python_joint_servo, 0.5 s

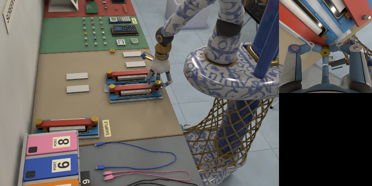R joints -52 38 -48 139 66 31 113, 357 45 49, 0 1 -100, -97 -26 0, 21, tips 0 -19 132, 17 9 132, -16 9 131. Torso joints 581. Base. Camera 687 1029 892, -18 -73 -66, -98 19 7
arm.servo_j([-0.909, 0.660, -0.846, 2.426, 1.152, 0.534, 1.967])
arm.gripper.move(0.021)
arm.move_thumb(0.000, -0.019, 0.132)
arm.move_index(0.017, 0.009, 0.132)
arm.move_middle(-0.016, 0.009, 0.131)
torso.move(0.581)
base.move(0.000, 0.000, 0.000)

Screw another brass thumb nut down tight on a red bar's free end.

arm.servo_j([-0.856, 0.619, -0.776, 2.423, 1.063, 0.486, 1.682])
arm.gripper.move(0.032)
arm.move_thumb(0.000, -0.025, 0.132)
arm.move_index(0.021, 0.011, 0.132)
arm.move_middle(-0.021, 0.012, 0.131)
